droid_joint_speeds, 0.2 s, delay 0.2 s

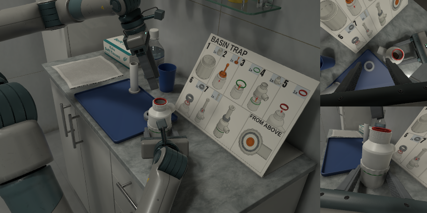R joints -10 38 13 130 -102 55 -31, 519 -269 29, 67 67 -33, 71 -71 0, 71. L joints 89 -2 -73 90 -102 90 37, 573 -202 172, 18 -29 -94, -80 -60 3, 73. Torso joints 647. Base. Camera -131 -787 660, 66 52 -54, 63 -77 2

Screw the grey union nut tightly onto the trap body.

[0.00, 0.00, 0.00, 0.00, 0.00, 0.00, 0.00, 0.52, -0.19, -0.15, -0.26, -0.42, 0.02, 0.08, -0.12, 0.43, 0.000, 0.000, 0.000, 0.00]
